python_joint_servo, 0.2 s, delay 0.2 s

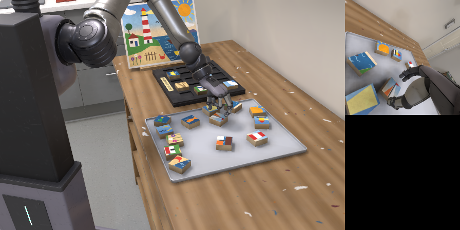R joints 123 2 -46 126 -12 -4 98, 252 -460 51, 0 0 -100, -43 -90 0, 51, tips 13 7 105, 20 71 105, 5 71 105, -8 34 55. Torso joints 749. Base. Camera -721 -599 610, 83 25 -51, 26 -96 -5
arm.servo_j([2.155, 0.030, -0.806, 2.200, -0.215, -0.062, 1.707])
arm.gripper.move(0.051)
arm.move_thumb(0.013, 0.007, 0.105)
arm.move_index(0.020, 0.071, 0.105)
arm.move_middle(0.005, 0.071, 0.105)
arm.move_ring(-0.008, 0.034, 0.055)
torso.move(0.749)
base.move(0.000, 0.000, 0.000)

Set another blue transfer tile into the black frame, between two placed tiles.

arm.servo_j([2.063, 0.050, -0.776, 2.166, -0.181, -0.016, 1.731])
arm.move_middle(0.005, 0.070, 0.105)
